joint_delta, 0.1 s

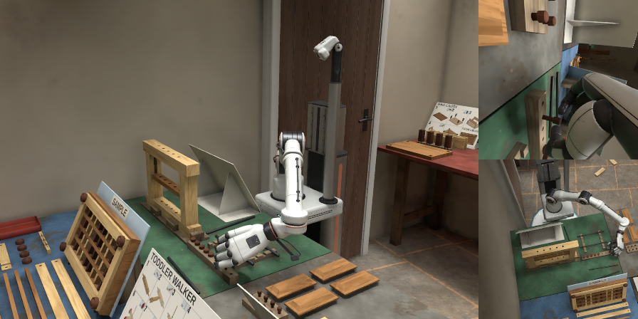R joints -53 56 62 -93 87 21, 663 398 821, 22 -79 -58, 96 26 0, 13, tips 24 43 155, 25 91 156, 9 62 105, -14 57 93, -30 56 85. Torso joints 392. Base. Camera 1351 1583 1595, -52 -81 -29, -84 54 0

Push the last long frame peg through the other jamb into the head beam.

R500500500500500500496t500503500i500496500m500500500r500500499l500500500 B500500500
